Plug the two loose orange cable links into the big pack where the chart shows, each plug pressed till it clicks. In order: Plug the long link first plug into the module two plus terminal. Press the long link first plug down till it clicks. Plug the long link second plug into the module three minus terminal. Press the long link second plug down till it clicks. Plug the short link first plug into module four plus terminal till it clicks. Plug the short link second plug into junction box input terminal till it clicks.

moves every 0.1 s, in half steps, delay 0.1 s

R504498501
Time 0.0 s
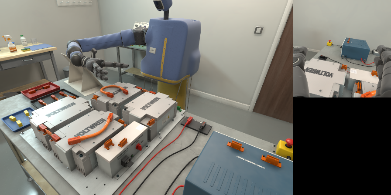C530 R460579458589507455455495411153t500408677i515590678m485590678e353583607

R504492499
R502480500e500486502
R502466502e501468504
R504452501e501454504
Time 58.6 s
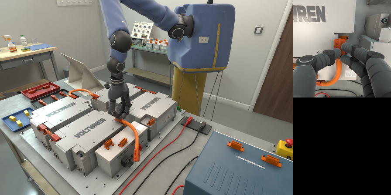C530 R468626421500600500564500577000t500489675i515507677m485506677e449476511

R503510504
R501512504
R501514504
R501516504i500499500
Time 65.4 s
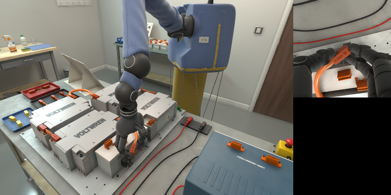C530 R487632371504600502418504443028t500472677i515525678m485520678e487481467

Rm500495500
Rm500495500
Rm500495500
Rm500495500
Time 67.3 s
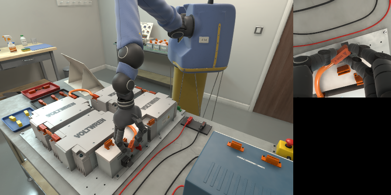C530 R483625373505599489414499449018t500477676i515523677m485511677e477475478

R449500526516520512500
R444504531518520513500
R443504539520520513500e529522465
R440504544521520515500e532526460
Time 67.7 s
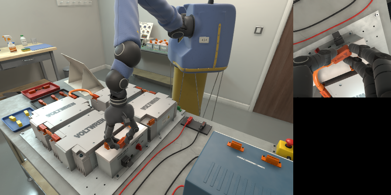C530 R472624376497600498407496464018t500478675i515524677m485513678e481476475

R444506543519518517500e536526458
R454508542517512516500
R469508535514508512500
R483506531
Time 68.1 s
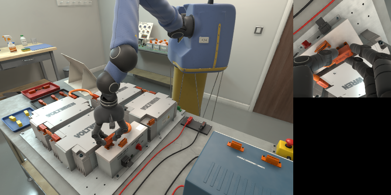C530 R461624380489599510403491478018t500481674i515526678m485516679e486478470

R496506525
R502506524505494503500
hold
hold
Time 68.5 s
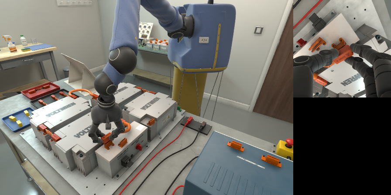C530 R459624381487598512403489480018t500481674i515526678m485516679e487478469

R504510524502492500500
R504514526502492498500
R504516526502492498500
R504516526
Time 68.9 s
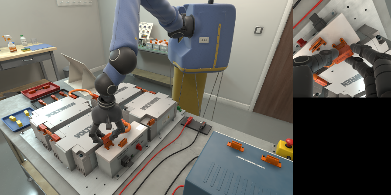C530 R459625381488599511403491479018t500481674i515527678m485516679e486478470

R504518524
R504518524
R502518526
R502518526
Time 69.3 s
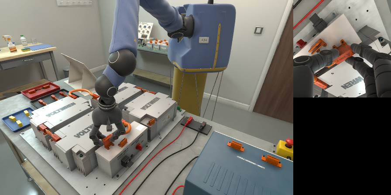C530 R460627381488599511403491479018t500482674i515527678m485517679e485479470

R502518526
R502518526
R500520528
R500520528
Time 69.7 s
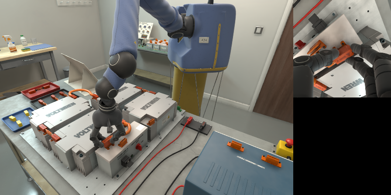C530 R460629381488599510403491478018t500482674i515527678m485517679e486480469

R500522528
R500522528
R500522528
R500526528
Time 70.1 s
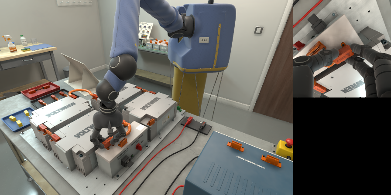C530 R460630381488599511403490478018t500482674i515527678m485516679e486481468

R500528528
R500532528
hold
R500498502500500500500
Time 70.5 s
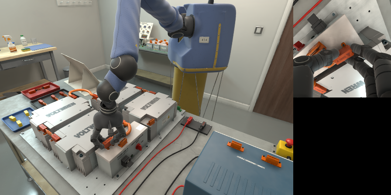C530 R460631381487599511403490478018t500482673i515528678m485517678e486482468

hold
hold
Rm500481492
hold
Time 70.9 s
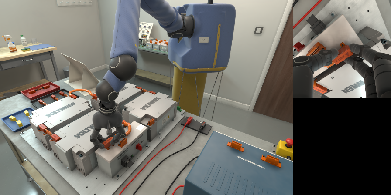C530 R460630380488599511403490480018t500480675i515525678m485515678e486482468

hold
R503500506t500517493i500482494
R503498504t500508497i500491498m500491497
R502496502t500499500i500500501m500500501
Rt500498500i500502500m500502500
Rt500498500i500503500m500503500
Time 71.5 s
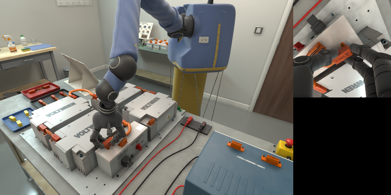C530 R460630380488599511403490480021t500478675i515526679m485516679e487482467

Rt500497500i500504499m500503499
R502494502t500490501i500508500m500513499
R504478501t500482501i500512499m500518498
R508458501498500500500t500485501i500507500m500519499
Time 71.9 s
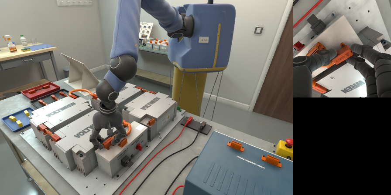C530 R460630380487599511403490479035t500471675i515533678m485525678e487481467

R513440506490502504500t500494501i500502500m500509500
R514430514481504505500m500502500e466456552
R514432526471508507500e422464583
R514438536465510508500t500501500i500499500m500499500e389486607
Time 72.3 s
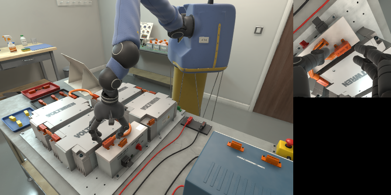C530 R462617381485599500403485482053t500462677i515537678m485537678e478470481

R512444539461510508500e386502613
R514448536459510509500e404502608
R518448536457510507500
R520448539457512507500
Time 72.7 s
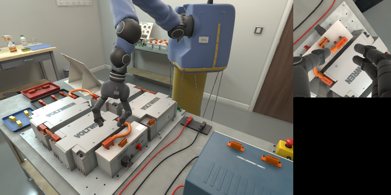C530 R464605388478593472403476496052t500462676i515536678m485537678e457468507

R521446541454512505500
R516452536458508505500
R510466527470506503500
R506482515484504501500
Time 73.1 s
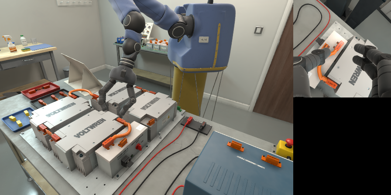C530 R467595396472579446404473511052t500462676i515536678m485536678e445470525

R505492505
hold
hold
hold
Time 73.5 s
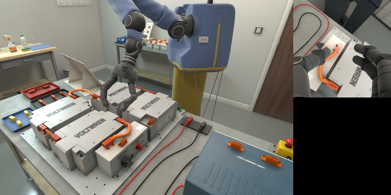C530 R468593396471577443404474514052t500462676i515536678m485536678e444471526

hold
hold
R501498504
hold
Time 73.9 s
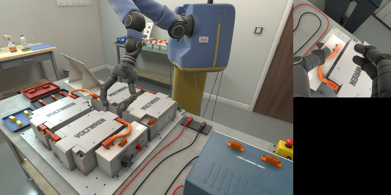C530 R468593397471577443404474514052t500462676i515536678m485536678e444471526

hold
hold
hold
hold
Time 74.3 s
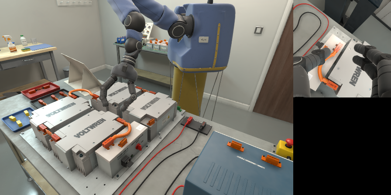C530 R467594397471577443404474514052t500462676i515536678m485536678e444471526

hold
hold
hold
hold
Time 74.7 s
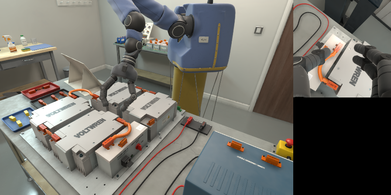C530 R467593397471577443404474514052t500462676i515536678m485536678e444471526

done
